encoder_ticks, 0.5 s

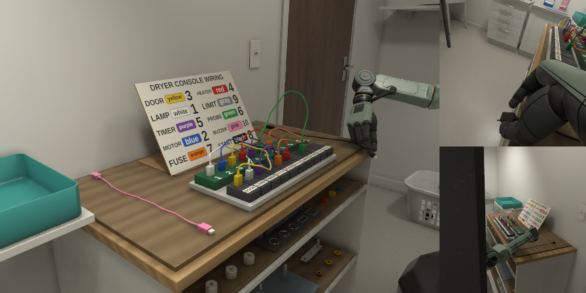R joints 70 21 80 45 -101 -56, 388 -387 865, 4 36 -93, 100 3 5, 16, tips 20 32 149, 20 81 150, 8 53 90, -13 48 80. Torso joints 697. Base. Camera 1612 2 1267, -71 -63 -32, -66 75 0
2844,2282,2955,2560,898,1409,16,20,32,149,20,81,150,8,53,90,-13,48,80,697,0,0,2048

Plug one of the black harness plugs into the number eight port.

2846,2291,2926,2556,910,1395,15,20,32,149,21,81,150,8,53,90,-13,49,80,697,0,0,2048
